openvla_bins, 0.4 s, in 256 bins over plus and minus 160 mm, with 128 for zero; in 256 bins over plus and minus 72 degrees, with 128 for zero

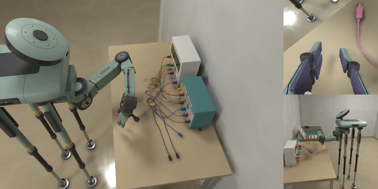R -116 172 1288, -22 53 82, 48 -67 56, 34. Base. Camera 1175, 0 -64 -77

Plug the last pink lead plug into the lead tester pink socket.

128 128 128 128 128 128 72 125 149 128
